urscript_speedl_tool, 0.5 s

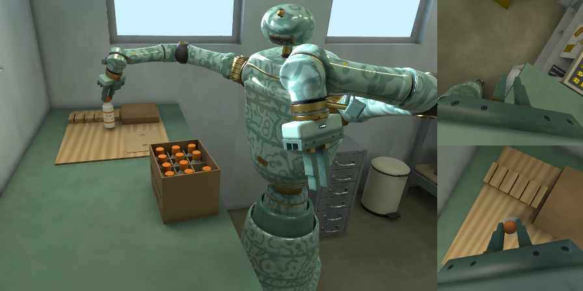R -481 460 1427, -38 89 24, 54 1 84, 25. L 202 323 536, 20 94 -29, -84 1 -54, 16. Base. Camera 617, 2 43 90, 100 -4 0

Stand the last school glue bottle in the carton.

speedl(in_tool([-0.037, -0.028, -0.122, 0.06, -0.01, -0.11]), a=5) # right
rq_move(220) # right
speedl(in_tool([0.000, 0.000, 0.000, 0.00, 0.00, 0.00]), a=5) # left
rq_move(218) # left
set_base([0.000, 0.000, 0.000])
